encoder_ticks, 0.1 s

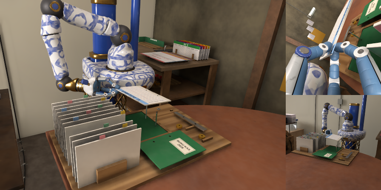R joints 94 63 13 124 45 77 0, 282 -128 172, 68 73 1, 5 -3 -100, 0, tips 0 -10 146, 7 4 145, -3 5 145. Torso joints 549. Base. Camera 1071 -517 524, -77 51 -39, 53 84 6
3121,2770,2196,3463,2562,2929,2050,0,0,-10,146,7,4,145,-3,5,145,549,0,0,2048

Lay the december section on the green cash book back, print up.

3148,2889,2175,3425,2586,2923,2012,25,0,14,131,-19,-12,122,22,-13,121,549,0,0,2048
